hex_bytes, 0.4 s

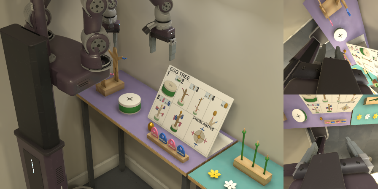R 83 865 1662, 0 100 0, 74 0 -67, 94. L -160 985 1994, -1 100 -1, 100 1 -5, 32. Base. Camera 2130, 0 54 84, 100 0 0

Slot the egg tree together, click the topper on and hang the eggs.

8027FB7FF800800800000AE7658B0C7F1811377A83800800800
